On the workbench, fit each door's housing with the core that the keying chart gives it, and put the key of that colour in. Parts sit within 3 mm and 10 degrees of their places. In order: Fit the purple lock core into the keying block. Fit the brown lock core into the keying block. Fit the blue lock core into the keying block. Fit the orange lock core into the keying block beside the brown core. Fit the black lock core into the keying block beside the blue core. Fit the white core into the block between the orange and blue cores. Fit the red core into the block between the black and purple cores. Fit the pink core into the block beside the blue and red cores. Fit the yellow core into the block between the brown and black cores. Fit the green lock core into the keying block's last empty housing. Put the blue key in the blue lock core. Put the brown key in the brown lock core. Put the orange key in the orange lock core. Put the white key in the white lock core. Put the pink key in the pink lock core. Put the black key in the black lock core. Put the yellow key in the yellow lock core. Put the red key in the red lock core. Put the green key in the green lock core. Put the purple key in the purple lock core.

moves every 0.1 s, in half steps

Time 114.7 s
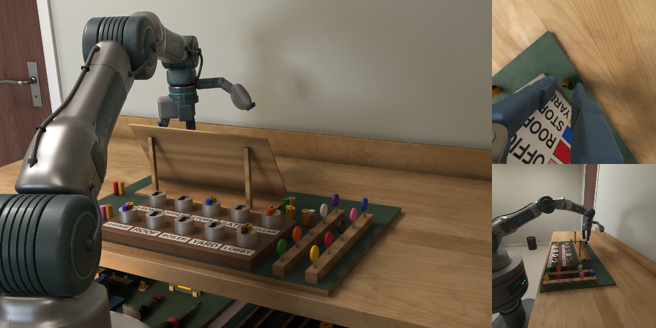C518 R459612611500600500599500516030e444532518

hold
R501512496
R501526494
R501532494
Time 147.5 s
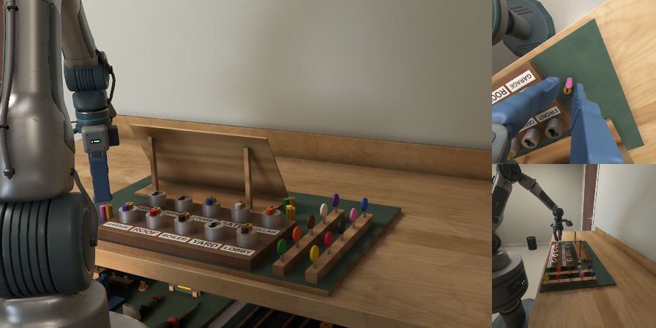C518 R420612554500600500475500597025e426491478

R501528494
R501536494
R501532494
R499518494
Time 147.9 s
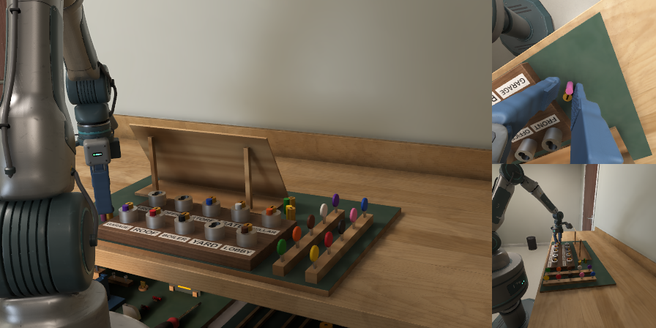C518 R421619554500600500475500597025e426493481

hold
hold
R500498498500500500475
R500498498
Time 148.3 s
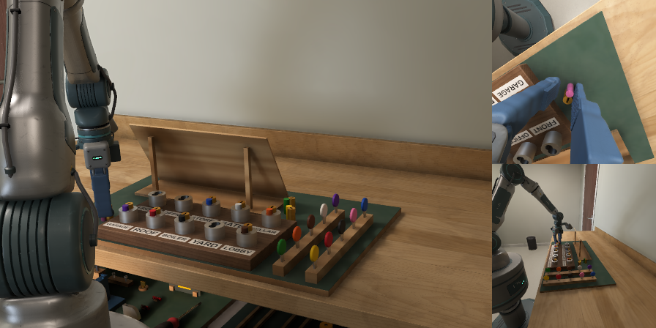C518 R420620553500600500475500597024e426493482

hold
hold
hold
hold
R502478498
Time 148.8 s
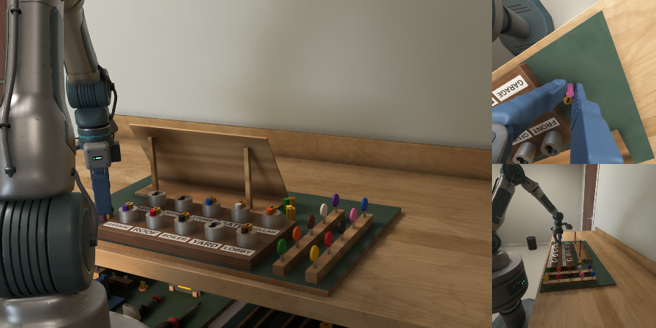C518 R420620554500600500475500597014e426493482

R507458497500496500500
R521440495500488500500
R536436492500478500500
R552446493500470500500
